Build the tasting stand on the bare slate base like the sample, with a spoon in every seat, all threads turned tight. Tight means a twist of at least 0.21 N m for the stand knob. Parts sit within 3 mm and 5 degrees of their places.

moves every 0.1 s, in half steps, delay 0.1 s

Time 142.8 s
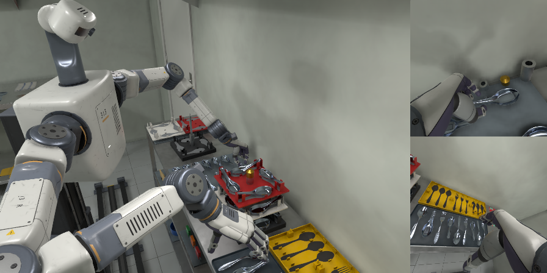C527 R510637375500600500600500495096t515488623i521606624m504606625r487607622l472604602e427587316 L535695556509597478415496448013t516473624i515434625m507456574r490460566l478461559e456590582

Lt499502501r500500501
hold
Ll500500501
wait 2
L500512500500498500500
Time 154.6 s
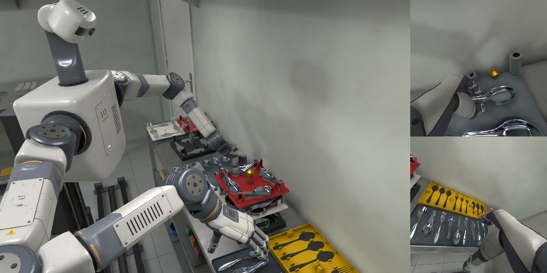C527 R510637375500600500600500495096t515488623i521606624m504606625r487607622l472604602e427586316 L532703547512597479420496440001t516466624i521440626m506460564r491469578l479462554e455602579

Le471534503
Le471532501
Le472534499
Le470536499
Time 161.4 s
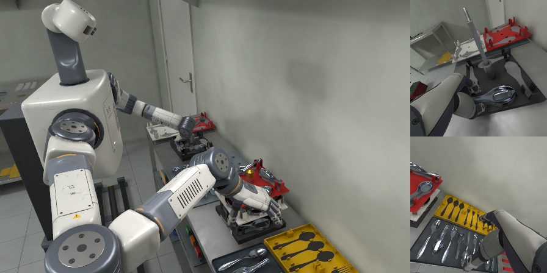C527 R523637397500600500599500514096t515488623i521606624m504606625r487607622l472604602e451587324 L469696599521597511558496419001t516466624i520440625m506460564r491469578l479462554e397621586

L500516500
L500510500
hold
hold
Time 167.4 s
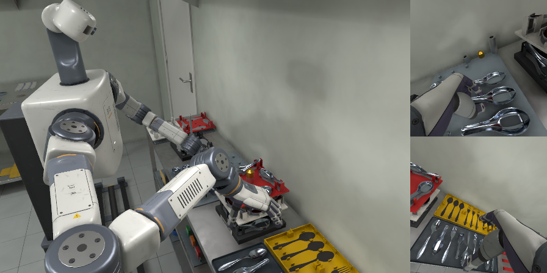C527 R523637397500600500599500514096t515488623i521606624m504606625r487607622l472604602e451587324 L505701533509597477413496450001t516466624i521440625m506460564r491470577l480462555e413631578

L500386500
L502360501
L501352498
L500346500
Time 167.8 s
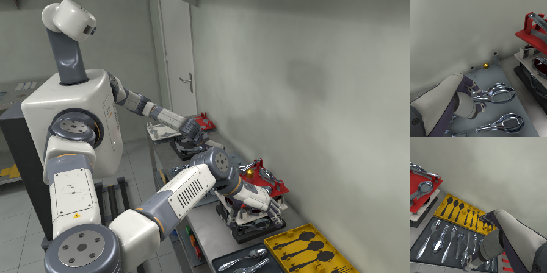C527 R523637397500600500599500514096t515488623i521606624m504606625r487607622l472604602e451587324 L505679533509597477414496450001t516466624i521440625m506460564r491470577l480462555e414623584

L500350500499502502500e523442525
L500368500
L500390500
L500422500
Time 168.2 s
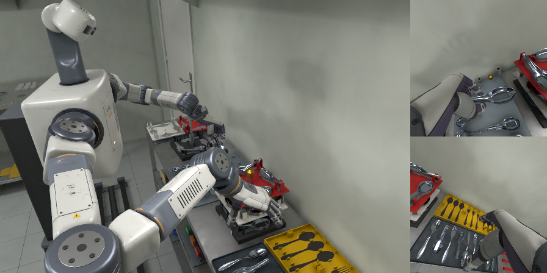C527 R523637397500600500599500514096t515488623i521606624m504606625r487607622l472604602e451587324 L505649533509597477413496451002t516466624i521440625m506460564r491470577l480462555e418611589

L502448501
L500474500
L500490500
hold
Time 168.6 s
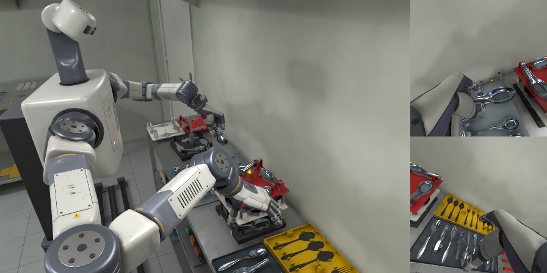C527 R523637397500600500599500514096t515488623i521606624m504606625r487607622l472604602e451587324 L505642533508597477413496451001t516466624i521440625m506460564r491470577l480462555e420609590

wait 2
B500500499
B500500496
B500500493
B500501491
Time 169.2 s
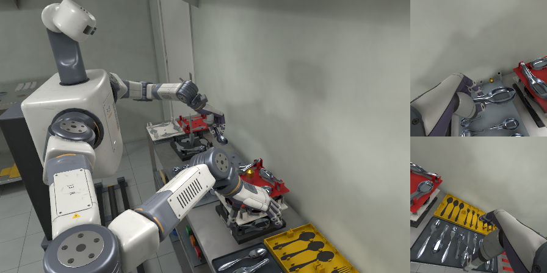C527 R522637396500600500599500513096t515488623i521606624m504606625r487607622l472604602e450587324 L506642533508597477413496451001t516466624i521440625m506460564r491470577l480462555e421609589

L501500498 B500501489
B500501487
B500500485
B499500484
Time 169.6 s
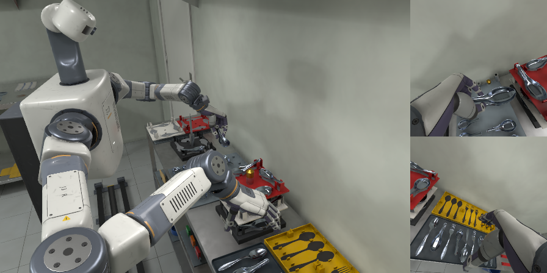C527 R521637393500600500600500510096t515488623i521606624m504606625r487607622l472604602e447587323 L508642530507597476411496454001t516466624i521440625m506460564r491470577l480462555e425609589

B499501483
B500501483
B500501483
B500501483
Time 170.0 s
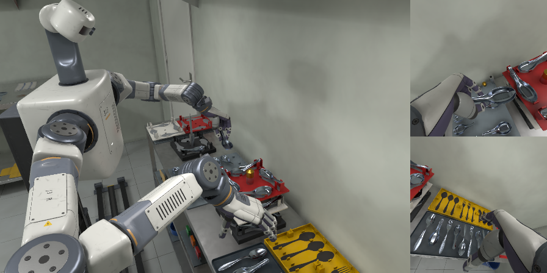C527 R517637387500600500600500505096t515488623i521606624m504606625r487607622l472604602e440587320 L511642524506597476409496458001t516466624i521440625m506460564r491470577l480462555e431609587

B500501484
B500500486
B500500488
B500501490
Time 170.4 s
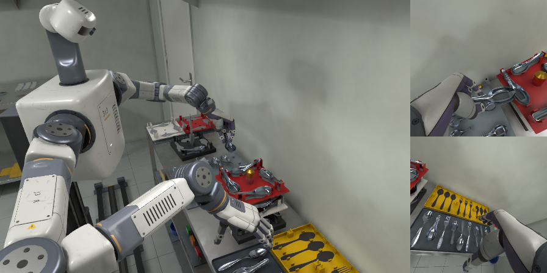C527 R513637381500600500600500500096t515488623i521606624m504606625r487607622l472604602e432587318 L515642518505597476407496463001t516466624i521440625m506460564r491470577l480462555e438609585

B499501492
B499500495
B500500497
B501500497
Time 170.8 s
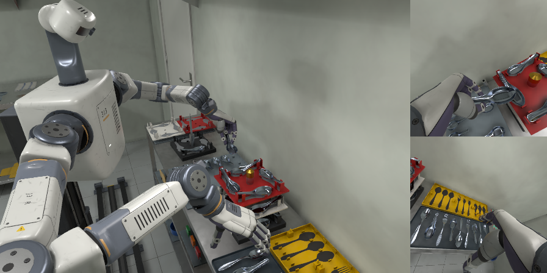C527 R511637379500600500600500498096t515488623i521606624m504606625r487607622l472604602e430587318 L516642516505597476406496465001t516466624i521440625m506460564r491470577l480462555e440609585

B500500494
B499500490
B500501488
B500501491
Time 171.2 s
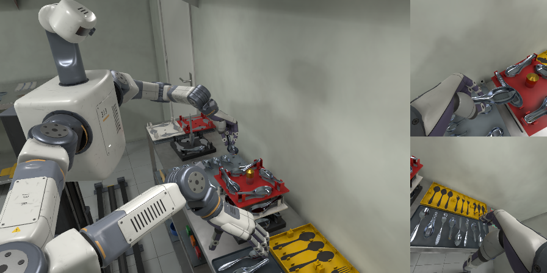C527 R510637376500600500600500496096t515488623i521606624m504606625r487607622l472604602e426587317 L517642513504597476406495467001t516466624i521440625m506460564r491470577l480462555e444609583

hold
hold
L500498502
L494488511
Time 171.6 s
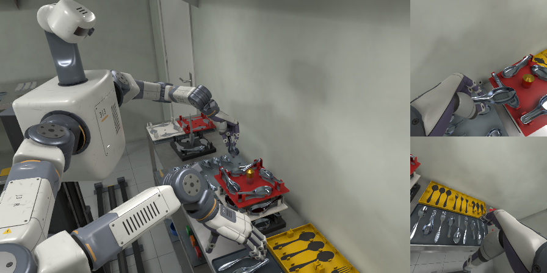C527 R509637375500600500600500495096t515488623i521606624m504606625r487607622l472604602e425587317 L517642512504597476405496468001t516466624i521440625m506460564r491470577l480462555e444609583

L486472524500498500500
L473448542500496500500
L463430559500496500500
L456424572500494500500
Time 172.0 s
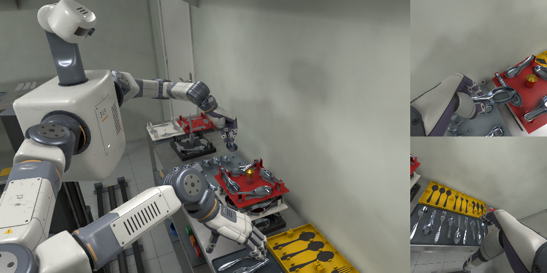C527 R509637375500600500600500495096t515488623i521606624m504606625r487607622l472604602e425587317 L515637516504597476406496467002t516466624i521440625m506460564r491470577l480462555e441605586

L454428576500494500500
L451436579500494500500
L449444583500494500500
L446454587500494500500e369324496
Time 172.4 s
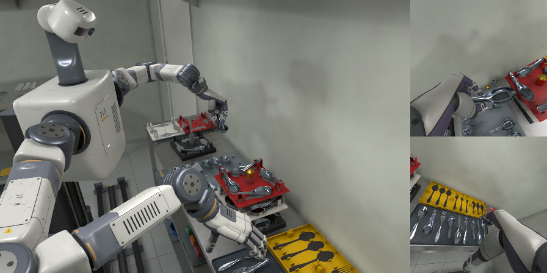C527 R509637375500600500600500495096t515488623i521606624m504606625r487607622l472604602e425587317 L505622532505597476407496463002t516466624i521440625m506460564r491470577l480462555e419574596

L443462592500492500500e365338473
L438472602500492500500e363366454
L435482607500492500500
L431490617500492500500
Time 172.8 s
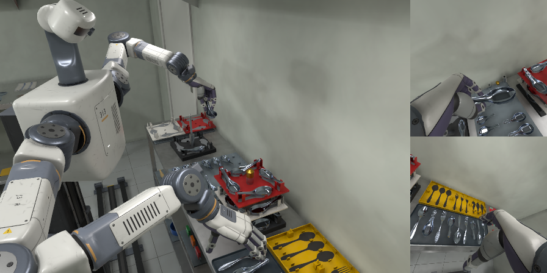C527 R509637375500600500600500495096t515488623i521606624m504606625r487607622l472604602e425587317 L495616548506597476409496459001t516466624i521440625m506460564r491470577l480462555e399552592

L426496626500490500500
L424498626500490500500
L424500624500490500500e416496455
L434506609500492500500
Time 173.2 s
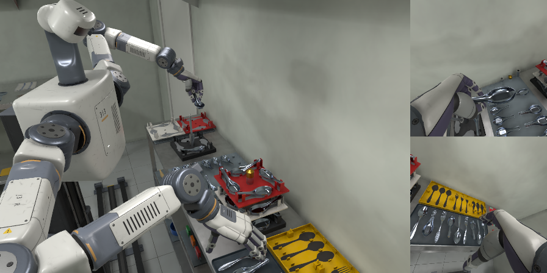C527 R509637375500600500600500495096t515488623i521606624m504606625r487607622l472604602e425587317 L480614574508597476412496453002t516466624i521440625m506460564r491470577l480462555e374540578

L443514592500492502500
L451524583502494502500
L456532576502494502500
L459544567
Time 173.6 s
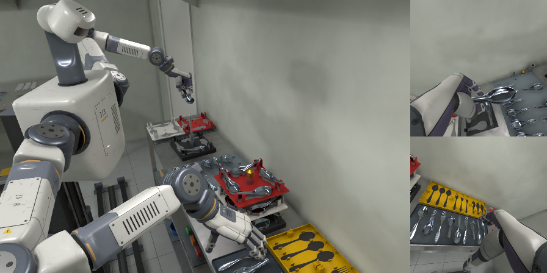C527 R509637375500600500600500495096t515488623i521606624m504606625r487607622l472604602e425587317 L470617591509597477414496448001t516466624i521440625m506460564r491470577l480462555e367543575

L462552561500496500500
L465564555500496500500
L470574552502496500500
L473588546502496500500
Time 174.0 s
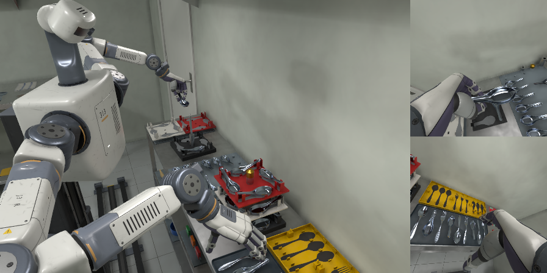C527 R509637375500600500600500495096t515488623i521606624m504606625r487607622l472604602e425587317 L462628604510597477416496446001t516466624i521440625m506460564r491470577l480462555e364551577

L475598541502496500500
L475616541500496500500
L475628541500496500500
L473638542
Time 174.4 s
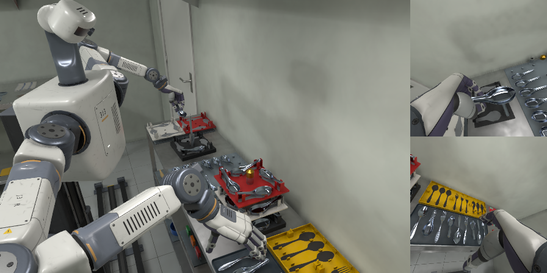C527 R509637375500600500600500495096t515488623i521606624m504606625r487607622l472604602e425587317 L457648612511597477417496444001t516466624i521440625m506460564r491470577l480462555e367562582

L473642544502496500500
L473642544502496500500
L473634540
L479620531
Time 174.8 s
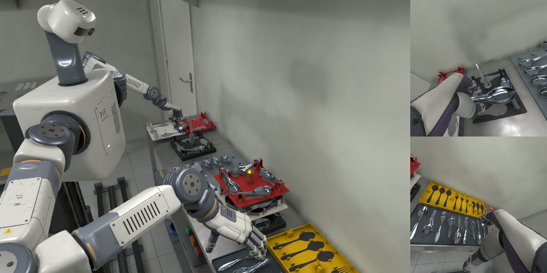C527 R509637375500600500600500495096t515488623i521606624m504606625r487607622l472604602e425587317 L453672620511597478419496442001t516466624i521440625m506460564r491470577l480462555e369576585

L485600520500498500500
L493574509
L498548502
L500524500
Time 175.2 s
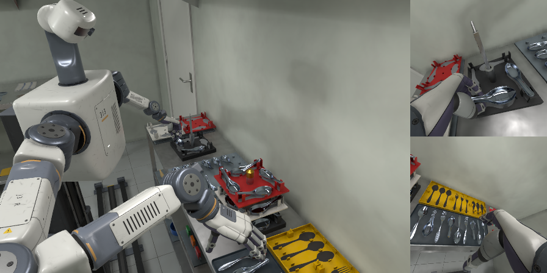C527 R509637375500600500600500495096t515488623i521606624m504606625r487607622l472604602e425587317 L449693624512597477419496441002t516466624i521440625m506460564r491470577l480462555e371596584

hold
hold
hold
hold
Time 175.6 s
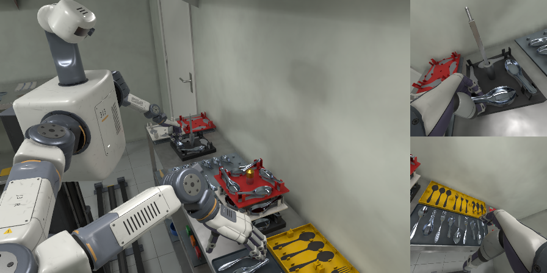C527 R509637375500600500600500495096t515488623i521606624m504606625r487607622l472604602e425587317 L449696624512597478419496441002t516466624i521440625m506460564r491470577l480462555e372599584

L502504500
L502510500500498502500
L500514500
L500514500
L500510500
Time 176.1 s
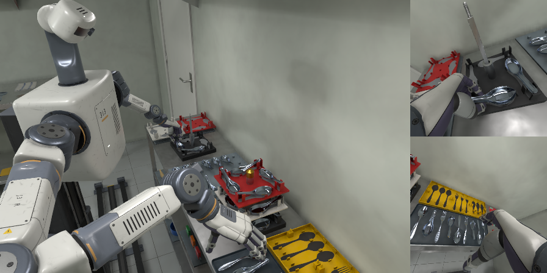C527 R509637375500600500600500495096t515488623i521606624m504606625r487607622l472604602e425587317 L449698625511597478420495441002t516466624i521440625m506460564r491470577l480462555e373599584

L500506500e499510496
Le497508495
hold
hold
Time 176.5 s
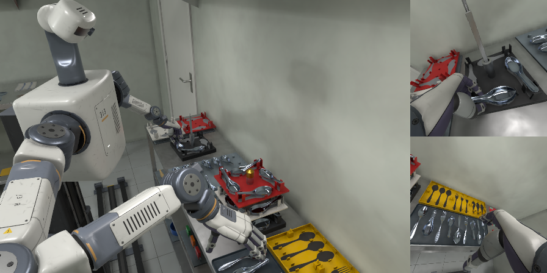C527 R509637375500600500600500495096t515488623i521606624m504606625r487607622l472604602e425587317 L450699625511597478420495441001t516466624i521440625m506460564r491470577l480462555e372601583

hold
hold
Lt499508500i495493500m501498509r499492490l500500504
hold
L500498500l499499504
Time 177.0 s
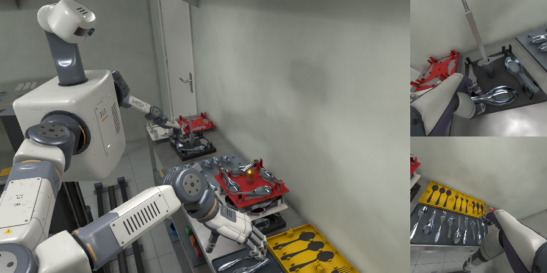C527 R509637375500600500600500495096t515488623i521606624m504606625r487607622l472604602e425587317 L450699625511597478420495441003t516467624i520439625m506460566r491468575l480462556e372601583

L500494500i498498500m500498503r500498499
L500476502i498499500r500499500
L500458500r500499499
L500432500r500499499
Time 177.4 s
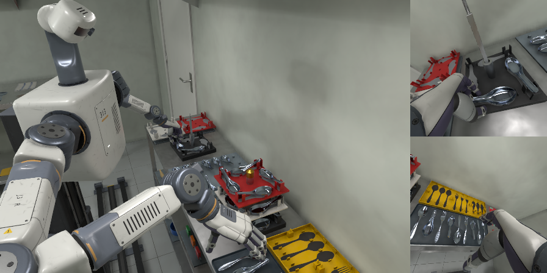C527 R509637375500600500600500495096t515488623i521606624m504606625r487607622l472604602e425587317 L449697625511597478420495440014t515474624i516433625m507457574r490462568l479461559e372599584

L500420500
L500426500r500499499
L500448498
L500472500500500500500
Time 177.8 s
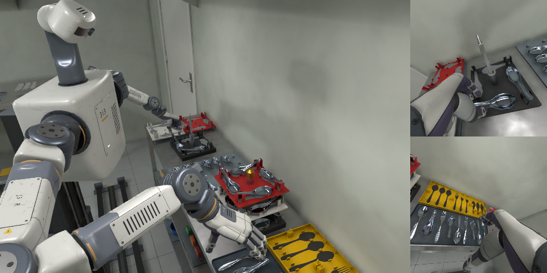C527 R509637375500600500600500495096t515488623i521606624m504606625r487607622l472604602e425587317 L449683625511597478420496441015t515474624i515432625m507457574r490461567l478461559e369588585

hold
hold
L502500500
hold
hold
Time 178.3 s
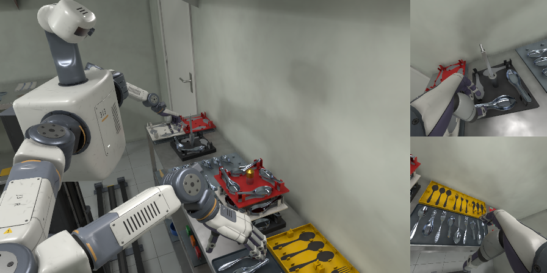C527 R509637375500600500600500495096t515488623i521606624m504606625r487607622l472604602e425587317 L450680625511597478420495441015t515474624i515432625m507457574r490460566l478461559e369585585

B499502499
B497508499
B493517500
B488527500
B484536500
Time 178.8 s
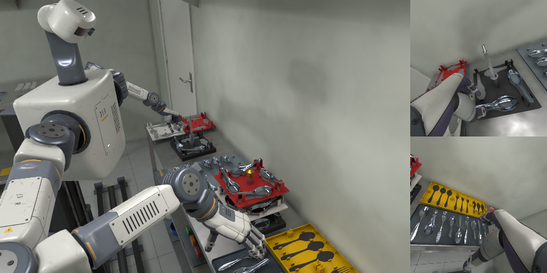C527 R508637379500600501600500495096t515488623i521606624m504606625r487607622l472604602e423587323 L448679628511597479420496441015t515474624i515432625m507457574r490460566l478461559e366585591

B481544499
B478551499
B476556499
B474560500
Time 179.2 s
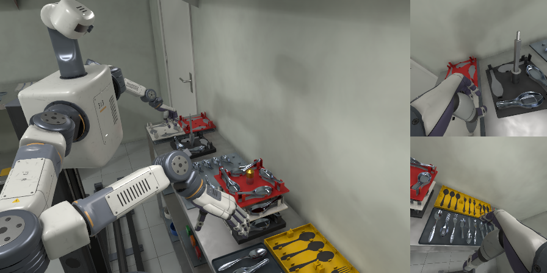C527 R500637399500600500600500494096t515488623i521606624m504606625r487607622l472604602e415587344 L441680649511597478419496441015t515474624i515432625m507457574r490460566l478461559e359585612

B472562500
B471564499
B472565499
B473563499
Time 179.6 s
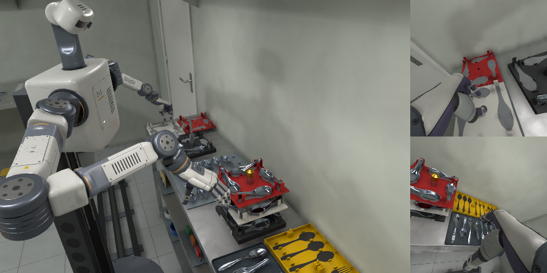C527 R491637422500600500600500494096t515488623i521606624m504606625r487607622l472604602e407587365 L432680672511597478419496441015t515474624i515432625m507457574r490460566l478461559e351585633

B473561500
B475556500
B477551500
B480544499
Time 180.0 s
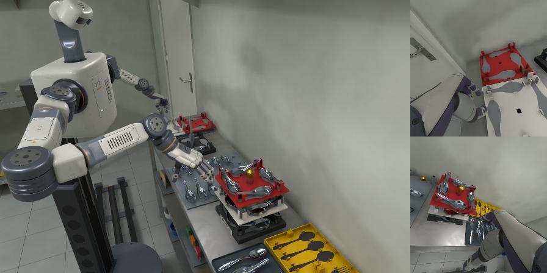C527 R481637449500600500600500494096t515488623i521606624m504606625r487607622l472604602e397587391 L423680699511597478419495441015t515474624i515432625m507457574r490460566l478461559e342585659

B483538499
B487530500
B491521500
B495511500
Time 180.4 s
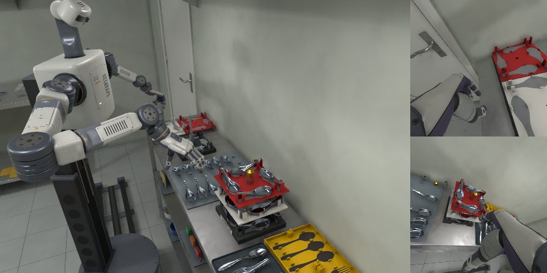C527 R474637466500600500600500494096t515488623i521606624m504606625r487607622l472604602e390587408 L416680716511597478419495441015t515474624i515432625m507457574r490460566l478461559e335585676

hold
hold
hold
hold
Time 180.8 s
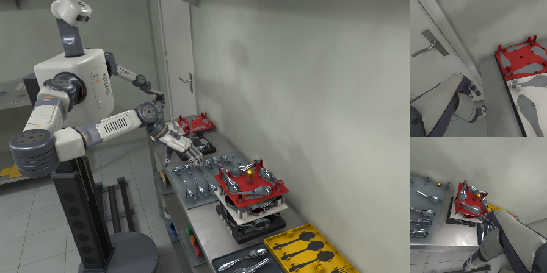C527 R473637469500600500600500494096t515488623i521606624m504606625r487607622l472604602e389587411 L415680719511597478419496441015t515474624i515432625m507457574r490460566l478461559e334585679

hold
hold
hold
hold
